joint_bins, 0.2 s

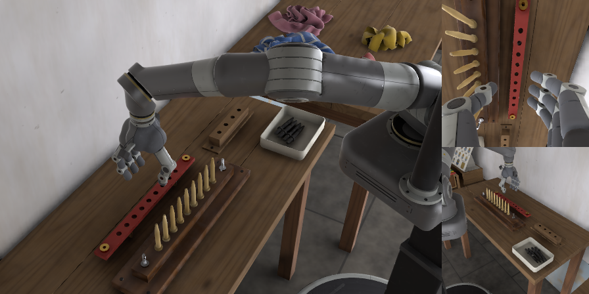R joints -79 65 -54 80 35 72 -27, 505 487 978, 3 1 -100, 91 41 4, 64, tips 0 -50 176, 30 39 178, 0 38 178, -30 38 178. Torso joints 879. Base. Camera -414 982 1965, 58 -47 -66, -62 -78 1

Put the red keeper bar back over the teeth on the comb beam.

133 136 131 123 133 126 131 90 128 129 128 128 128 128 128 128 128 128 128 128 127 128 128 128
